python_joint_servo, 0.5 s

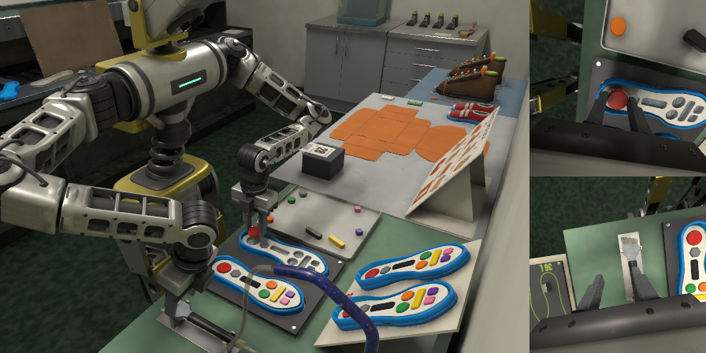R joints 91 66 -112 112 -86 83 -140, 326 -306 926, -29 -3 -96, -8 100 0, 50. L joints 55 21 -91 117 54 -93 6, 273 20 860, 0 0 -100, 100 1 0, 34. Torso joints 478. Base. Camera 756 -665 1512, -47 72 -51, 84 55 -1
right.servo_j([1.587, 1.143, -1.958, 1.950, -1.507, 1.451, -2.439])
right.gripper.move(0.050)
left.servo_j([0.956, 0.359, -1.587, 2.034, 0.949, -1.621, 0.101])
left.gripper.move(0.034)
torso.move(0.478)
base.move(0.000, 0.000, 0.000)

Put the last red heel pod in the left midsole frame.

left.servo_j([0.949, 0.326, -1.591, 2.006, 0.940, -1.620, 0.111])
left.gripper.move(0.029)
